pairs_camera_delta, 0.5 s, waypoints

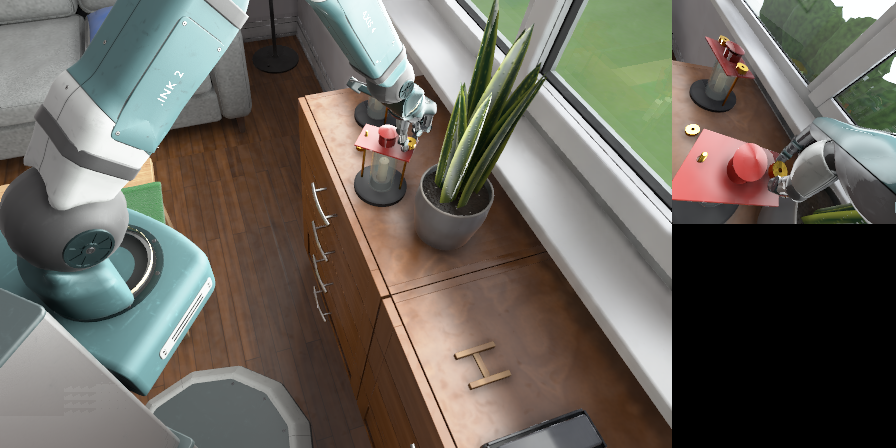R 153 -171 935, -3 60 80, 75 -51 42, 10, tips 12 29 125, 17 63 126, 6 44 70. Base. Camera 810, 3 -59 -80

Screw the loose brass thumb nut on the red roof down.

position x=+1 y=+1 z=+0 rotation rx=+0.1 ry=-0.1 rz=+0.0 grip=+8 thumb thumb_x=+1 thumb_y=-5 thumb_z=-1 index index_x=+0 index_y=+5 index_z=-1 middle middle_x=+0 middle_y=+0 middle_z=+0 | base forward=+0 left=+0 turn_left=+0.0
